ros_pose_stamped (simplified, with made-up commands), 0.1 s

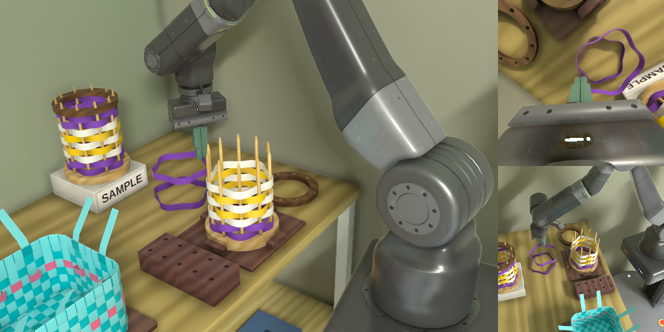R 559 -205 86, 0 0 -100, 66 75 0, 0. Camera -23 680 613, 41 -78 -47, -89 -45 -4
pose: {position: {x: 0.5594, y: -0.2047, z: 0.0862}, orientation: {x: -0.355, y: -0.935, z: 0.000, w: 0.001}}
gripper: {position: 0.0000}

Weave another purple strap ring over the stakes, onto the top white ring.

pose: {position: {x: 0.5498, y: -0.2010, z: 0.1416}, orientation: {x: -0.308, y: -0.952, z: 0.000, w: 0.001}}
